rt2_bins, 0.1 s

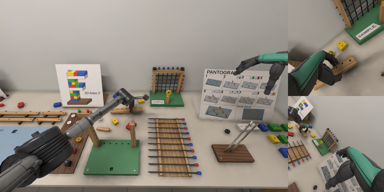R 502 -398 1108, 13 7 -99, 89 44 14, 96, tips 15 -12 123, 21 106 124, 4 106 125, -13 107 122, -28 104 102. L 662 80 794, 0 1 -100, -100 -4 0, 29, tips 15 -25 124, 24 -69 126, 7 -69 126, -10 -41 60, -21 -40 54. Base. Head 0 35. Camera 123 0 1354, 77 0 -64, 0 -100 0

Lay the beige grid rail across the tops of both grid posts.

0 128 128 128 128 128 128 0 128 128 128 128 128 128 128 128 128 128 128 128 128 128 128 128 128 131 128 128 128 216 128 128 128 128 128 128 128 128 128 128 128 128 128 128 128 128 128 128 128 128
